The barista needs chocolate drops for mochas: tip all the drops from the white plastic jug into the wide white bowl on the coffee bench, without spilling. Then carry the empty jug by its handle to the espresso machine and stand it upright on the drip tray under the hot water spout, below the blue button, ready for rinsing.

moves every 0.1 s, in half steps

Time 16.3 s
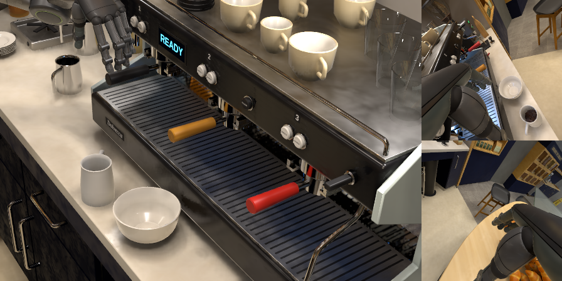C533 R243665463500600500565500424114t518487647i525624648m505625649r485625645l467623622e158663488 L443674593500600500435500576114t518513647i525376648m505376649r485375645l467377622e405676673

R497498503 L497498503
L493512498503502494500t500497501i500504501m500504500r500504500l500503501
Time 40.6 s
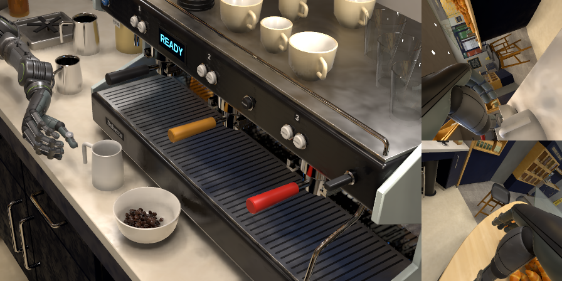C533 R243665463500600500565500424114t518487647i525624648m505625649r485625645l467623622e159663487 L419744603579534448555500583033t518469648i525419649m505419649r485419645l467416630e351729725

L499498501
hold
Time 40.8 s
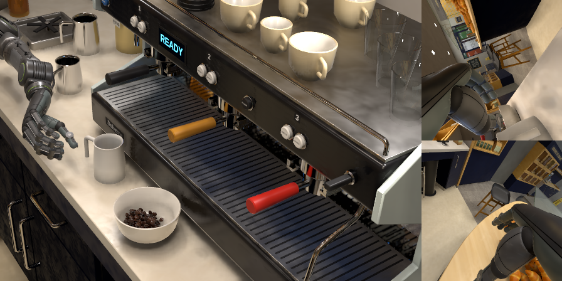C533 R243665463500600500565500424114t518487647i525624648m505625649r485625645l467623622e159663487 L419744603579534448555500583033t518469648i525419649m505419649r485419645l467416630e351729725

hold
L491500517
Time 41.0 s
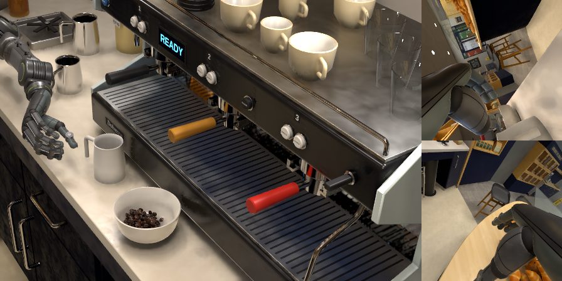C533 R243665463500600500565500424114t518487647i525624648m505625649r485625645l467623622e159663488 L419744603579534448555500583033t518469648i525419649m505419649r485419645l467416630e351729725

L482502536499502501500
L481502556
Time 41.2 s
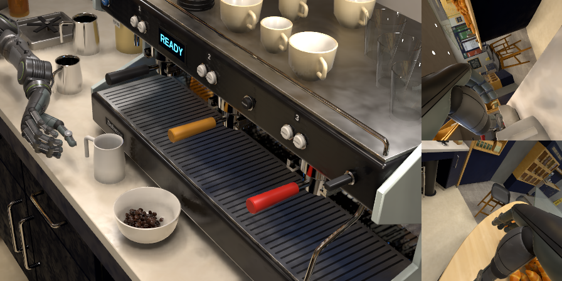C533 R243665463500600500565500424114t518487647i525624648m505625649r485625645l467623622e159663488 L417744607578534448556500583033t518469648i525419649m505419649r485419645l467416630e350727727

L486500565499504501500
L500498568
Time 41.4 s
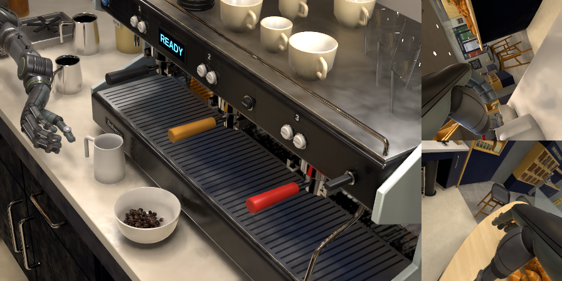C533 R243665463500600500565500424114t518487647i525624648m505625649r485625645l467623622e159663488 L416744612577534447557501583033t518469648i525419649m505419649r485419645l467416630e349724733

L513496567
L526500558
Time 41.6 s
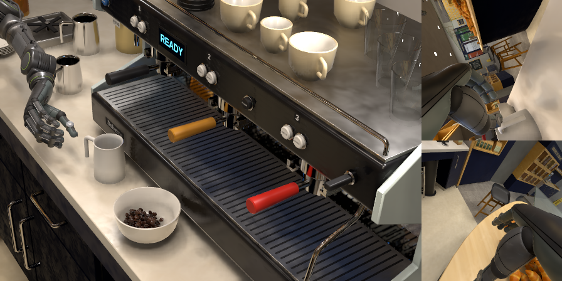C533 R243665463500600500565500424114t518487647i525624648m505625649r485625645l467623622e159663488 L417744618577534446557501582033t518469648i525419649m505419649r485419645l467416630e350718739

L537504542501498499500
L543510517
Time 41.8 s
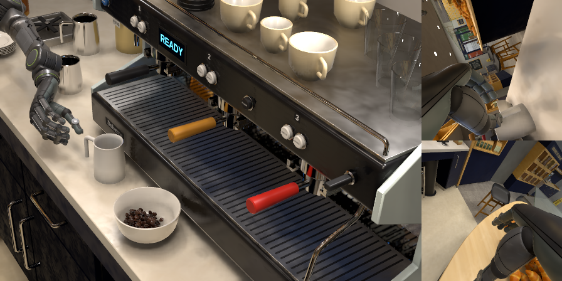C533 R243665463500600500565500424114t518487647i525624648m505625649r485625645l467623622e159663487 L420744620577534446557501582033t518469648i525419649m505419649r485419645l467416630e352714741

L547516495m500501500r500501500l500501500
L543516479t500496500i500503500m500505500r500504500l500504500
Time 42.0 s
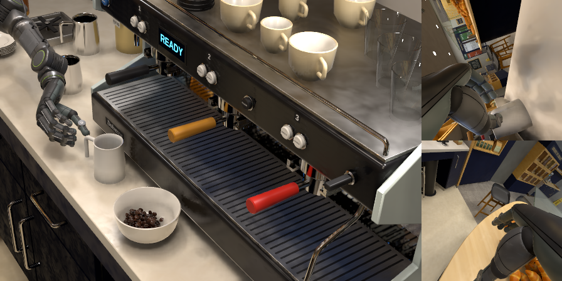C533 R243665463500600500565500424114t518487647i525624648m505625649r485625645l467623622e159663487 L424745621578534447556500583033t518469648i525419649m505419649r485419645l467417630e353715740

L536514477t500495500i500504500r500504500l500505500
L523510484i500504500
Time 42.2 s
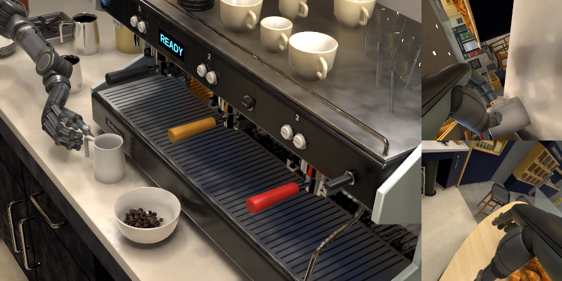C533 R243665463500600500565500424114t518487647i525624648m505625649r485625645l467623622e159663487 L428747618578534447556500583025t518466648i525423649m505424649r485423645l467421630e354717736

Li500501500
Lt500501500
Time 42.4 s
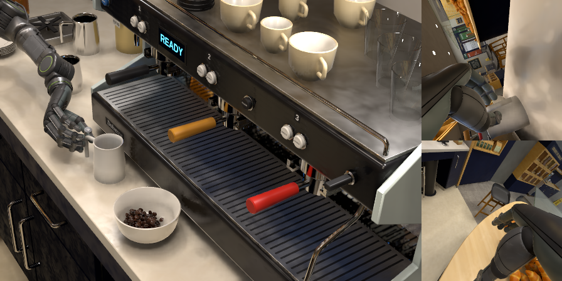C533 R243665463500600500565500424114t518487647i525624648m505625649r485625645l467623622e159663487 L429748617578534447556500583024t518465648i525423649m505424649r485423645l467421630e355718735

Lt500499500m500501500r500501500l500501500
Lt500494498i500503499m500502499r500505500l500504500
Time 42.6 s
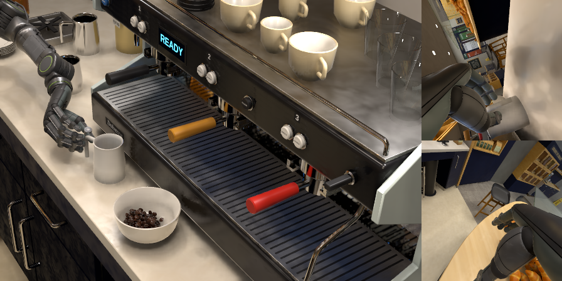C533 R243665463500600500565500424114t518487647i525624648m505625649r485625645l467623622e159663487 L429748617578534447556500583023t518465648i525423649m505425649r485424645l467422630e355718735

L500498500t500498500i500501500m500502500r500502500l500502500
Lt500497500i500503500m500505500r500504500l500504500
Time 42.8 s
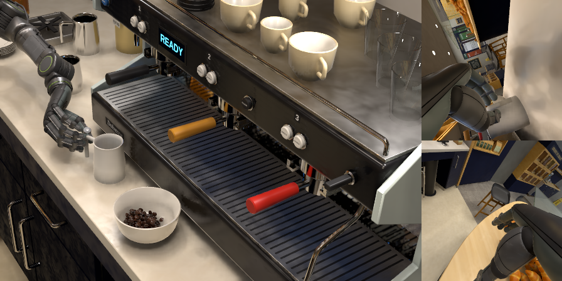C533 R243665463500600500565500424114t518487647i525624648m505625649r485625645l467623622e159663487 L429748617578534447556500583019t518462647i525425649m505426649r485426645l467424630e355718735

Li500502501r500505500l500505500
Lt500497500i500504500m500505500l500505500
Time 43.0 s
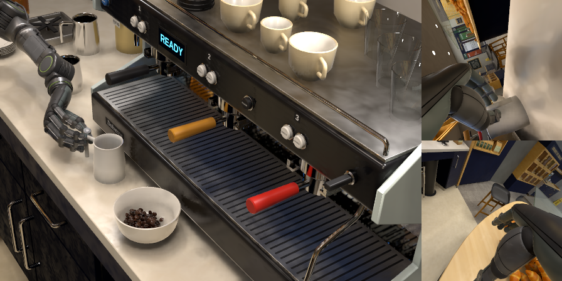C533 R243665463500600500565500424114t518487647i525624648m505625649r485625645l467623622e159663488 L429748617578534447556500583015t518461648i525426649m505429649r485430645l467428630e355718734

Lt500497500i500504500m500505500r500505500l500505500
Lt500497500i500505500m500505500r500505500l500505500
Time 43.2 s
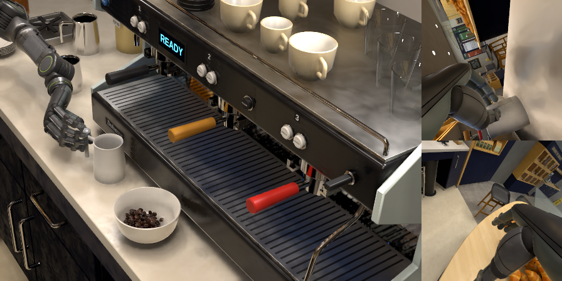C533 R243665463500600500565500424114t518487647i525624648m505625649r485625645l467623622e159663488 L429748617578534447556500583011t518459648i525429649m505432649r485433645l467431630e355718734

Lt500497500i500504500m500505500r500505500l500505500
Lt500501500i500505500m500500499r500505500l501505500
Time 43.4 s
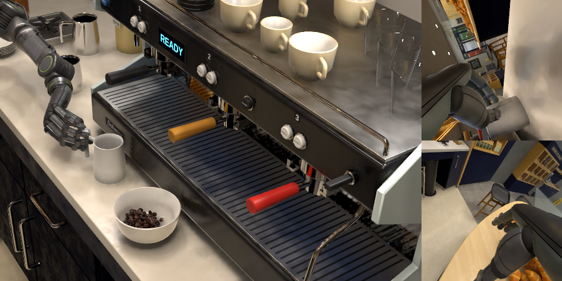C533 R243665463500600500565500424114t518487647i525624648m505625649r485625645l467623622e159663488 L429748617578534447556500583009t518459648i525431649m505433650r485435645l467433630e355718734

Li500505500m500500499
Li500505500
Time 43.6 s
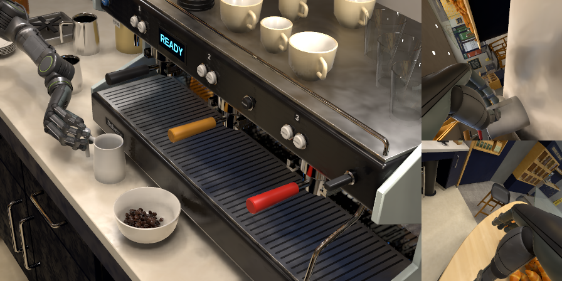C533 R243665463500600500565500424114t518487647i525624648m505625649r485625645l467623622e159663488 L429748617578534447556500583010t518461648i525434650m505433649r485438645l467436630e355718734

Lt500492498i500501499m500503499
Lt501485496i499503498m500504499
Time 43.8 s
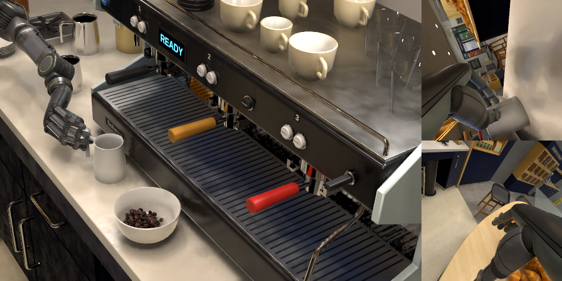C533 R243665463500600500565500424114t518487647i525624648m505625649r485625645l467623622e159663488 L429748617578534447556500583008t518459648i525434649m504434649r485438645l468437630e355718734

Lt502481494i499506497m500505498
Lt502484495i499508497
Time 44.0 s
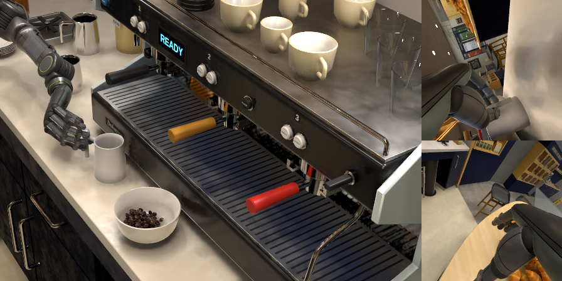C533 R243665463500600500565500424114t518487647i525624648m505625649r485625645l467623622e159663488 L429748617578534447556500583006t518457647i525433649m504434649r485439645l468437630e355718734

Li500509497m501507498r500501500
Lt501486496
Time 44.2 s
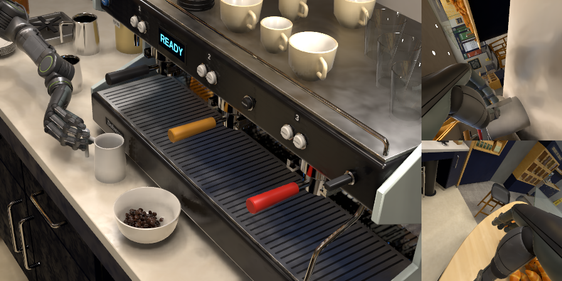C533 R243665463500600500565500424114t518487647i525624648m505625649r485625645l467623622e159663488 L429748617578534447556500583006t518457647i525433649m505434649r485439645l468437630e355718734

hold
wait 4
L500500503
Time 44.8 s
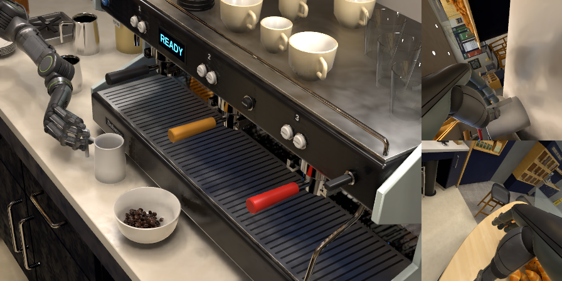C533 R243665463500600500565500424114t518487647i525624648m505625649r485625645l467623622e159663488 L429748617578534447556500583006t518457648i525433649m505434650r485439645l468437630e355718734

hold
hold
hold
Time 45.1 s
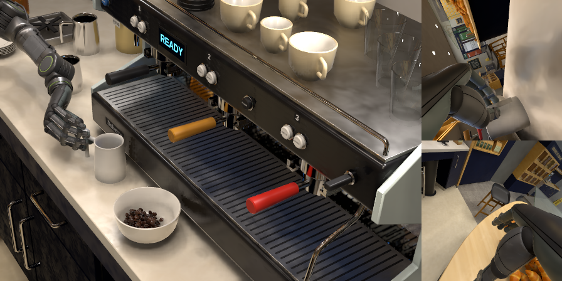C533 R243665463500600500565500424114t518487647i525624648m505625649r485625645l467623622e159663487 L429748617578534447556500583006t518457648i525433649m505434650r485439645l468437630e355718735

L494480500500498500500
L489460500500496500500
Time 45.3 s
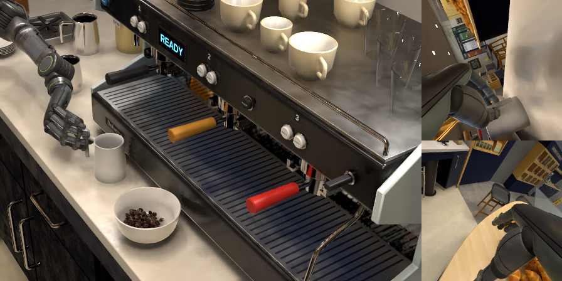C533 R243665463500600500565500424114t518487647i525624648m505625649r485625645l467623622e159663487 L429747617578534447556500583006t518457648i525433649m505434650r485439645l468437630e355718735

L480442499500494500500
L473436498500492500500m500507496
